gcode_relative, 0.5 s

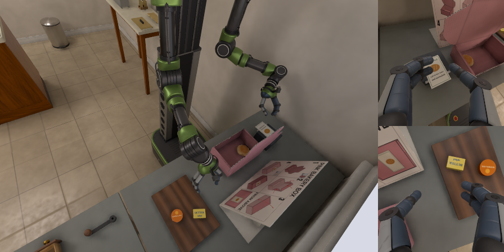R 589 -304 115, 41 -15 -90, -28 -96 4, 78, tips 0 -48 145, 12 47 147, -12 47 147. L 480 232 191, 74 -36 -57, -44 -90 0, 30, tips 0 24 145, 12 -23 146, -12 -23 146. Base. Camera 698 -589 887, -43 42 -80, 57 81 11

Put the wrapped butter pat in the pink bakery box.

T1 G91 G1 X46.3 Y-53.2 Z-22.7 A-0.7 B1.0 C-12.6 S78.6
T2 G91 G1 X0.3 Y-0.3 Z0.0 A0.0 B0.0 C0.0 S30.5
